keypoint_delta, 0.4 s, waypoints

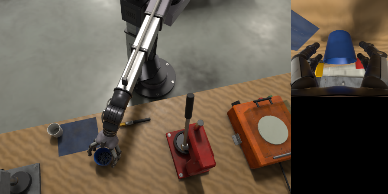R -167 1024 182, -25 81 -53, 91 0 -42, 101, tips 18 -59 146, 18 59 147, -18 59 147, -18 -59 147. Camera 1069, 2 90 43, 100 -3 0

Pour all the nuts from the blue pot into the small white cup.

R501511501494498500502498496t500500501i500500500m500500500r500500500
